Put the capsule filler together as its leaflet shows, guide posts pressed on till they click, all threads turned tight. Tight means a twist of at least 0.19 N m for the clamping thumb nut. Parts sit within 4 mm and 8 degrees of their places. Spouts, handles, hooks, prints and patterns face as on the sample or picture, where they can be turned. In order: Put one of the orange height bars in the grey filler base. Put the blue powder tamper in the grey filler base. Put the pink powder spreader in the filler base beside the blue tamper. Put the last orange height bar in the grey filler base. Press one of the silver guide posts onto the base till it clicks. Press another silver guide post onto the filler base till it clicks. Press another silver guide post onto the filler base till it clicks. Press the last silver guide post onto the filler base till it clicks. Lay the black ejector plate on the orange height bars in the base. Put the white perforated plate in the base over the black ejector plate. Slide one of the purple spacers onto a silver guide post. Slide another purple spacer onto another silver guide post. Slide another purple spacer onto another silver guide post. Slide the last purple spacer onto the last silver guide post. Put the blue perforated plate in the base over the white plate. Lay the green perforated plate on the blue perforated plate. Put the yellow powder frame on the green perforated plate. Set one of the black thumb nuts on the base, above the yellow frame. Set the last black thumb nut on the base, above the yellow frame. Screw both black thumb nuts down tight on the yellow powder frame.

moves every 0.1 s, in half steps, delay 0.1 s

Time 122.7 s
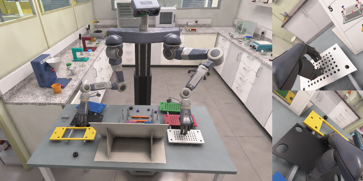C532 R407706483500600496494496400096t515483621i521612621m504607625r487608621l472603603e464675556 L570694440500600495506505600024t515473624i523434626m506433625r490460566l479461559e624595502

Rt500503501i500497501m499500500l500499500
Rt500515504i500493502m500499500
Rt500526506i500488504m500496501r500498501
Rt500532505i500485504m500492501r500497501
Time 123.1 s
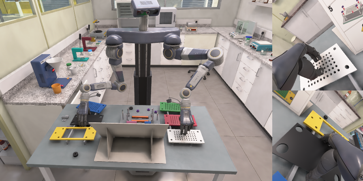C532 R407706483500600496494496400096t515486622i521610622m504607625r487609621l473599605e464675556 L570694440500600495506505600024t515473624i523434626m506433625r490460566l479461559e624595502

Rt500529505r500495501
Rt500527504i500483505m500491501r500494502
hold
Ri500484505
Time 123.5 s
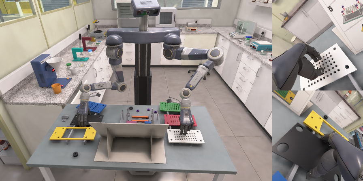C532 R407706483500600497494497400096t515487622i521611621m504607625r487609621l473599605e464675556 L570694440500600495506505600024t515473624i523434626m506433625r490460566l479461559e624595502

R499498502
R499480502
R502456501
R515428501t498527504r501493502
R533412504
